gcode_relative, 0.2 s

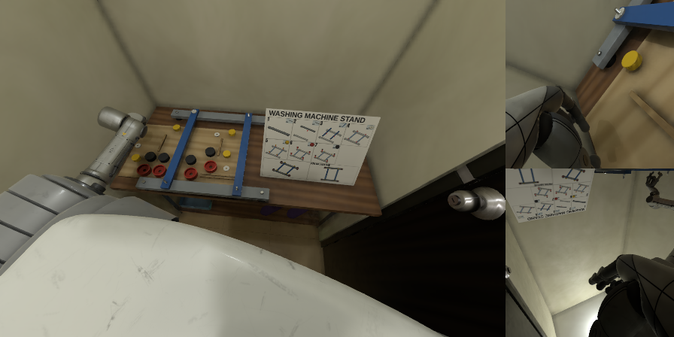R 79 -290 192, 44 -35 82, 51 85 9, 104, tips 9 -10 133, 25 112 135, 7 113 135, -11 113 131. L 465 758 71, -9 35 -93, -96 -27 -1, 21, tips 15 -25 122, 17 -77 124, 7 -47 80, -11 -44 71. Base. Camera 113 29 718, 49 20 -85, 38 -93 0

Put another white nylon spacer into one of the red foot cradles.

T1 G91 G1 X-0.4 Y0.0 Z0.0
T2 G91 G1 X-25.9 Y14.7 Z-1.7 A-0.2 B0.2 C0.1 S20.8
